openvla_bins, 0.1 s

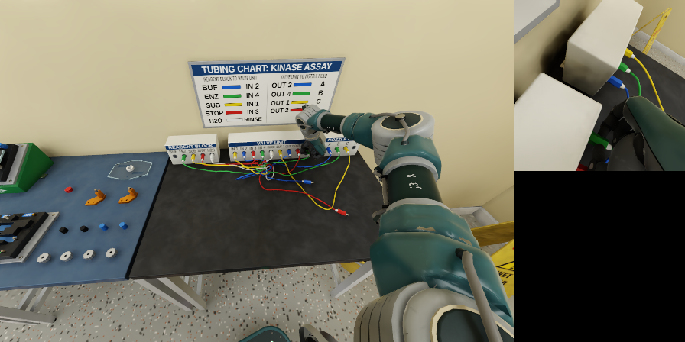R 221 -66 838, -30 55 77, 95 20 23, 0, tips 18 36 105, 18 57 109, 7 45 63, -10 43 56, -22 42 51. Base. Head -24 46. Camera 599, 0 -69 -72

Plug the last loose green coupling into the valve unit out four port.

128 128 129 128 128 128 0 128 128 128 128 128 128 128 128 128 128 128 128 128 128 128 128 128 128 128 128
